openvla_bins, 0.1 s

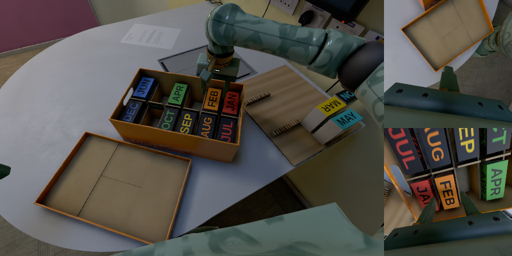R 72 -117 559, 0 53 85, -97 -20 13, 56. L -367 83 327, 25 54 80, 45 66 -60, 0. Base. Head -11 57. Camera 544, 0 -54 -84

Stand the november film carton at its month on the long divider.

133 121 117 126 130 131 131 128 128 128 128 128 128 0 128 128 128 128 128
